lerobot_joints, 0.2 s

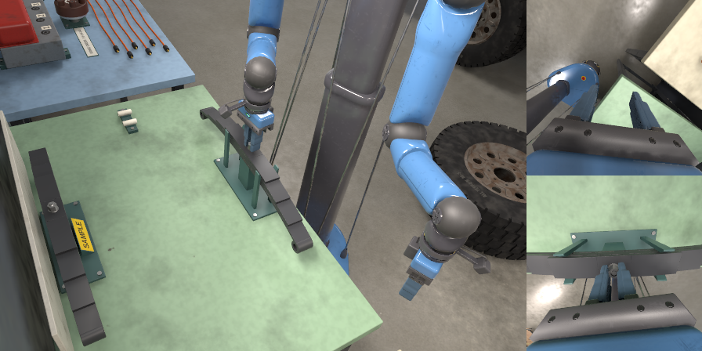R joints -34 -25 133 0 -108 -130, 240 -110 1003, 0 0 -100, -28 -96 0, 16. L joints 36 -3 112 0 -109 -126, 350 411 993, 0 1 -100, 100 0 0, 58. Torso joints 845. Base. Camera 977 365 1775, -61 -35 -71, -59 80 10
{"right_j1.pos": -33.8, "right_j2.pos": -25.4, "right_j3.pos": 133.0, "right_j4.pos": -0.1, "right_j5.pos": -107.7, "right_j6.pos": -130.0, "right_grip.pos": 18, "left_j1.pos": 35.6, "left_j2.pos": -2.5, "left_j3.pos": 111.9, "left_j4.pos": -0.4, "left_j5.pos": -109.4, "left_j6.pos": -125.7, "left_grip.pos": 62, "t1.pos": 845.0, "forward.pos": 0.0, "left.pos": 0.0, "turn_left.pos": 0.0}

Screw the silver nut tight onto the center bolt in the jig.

{"right_j1.pos": -33.6, "right_j2.pos": -25.4, "right_j3.pos": 133.0, "right_j4.pos": 0.0, "right_j5.pos": -107.7, "right_j6.pos": -104.6, "right_grip.pos": 10, "left_j1.pos": 35.6, "left_j2.pos": -2.5, "left_j3.pos": 112.0, "left_j4.pos": -0.5, "left_j5.pos": -109.4, "left_j6.pos": -125.6, "left_grip.pos": 62, "t1.pos": 845.0, "forward.pos": 0.0, "left.pos": 0.1, "turn_left.pos": 0.0}
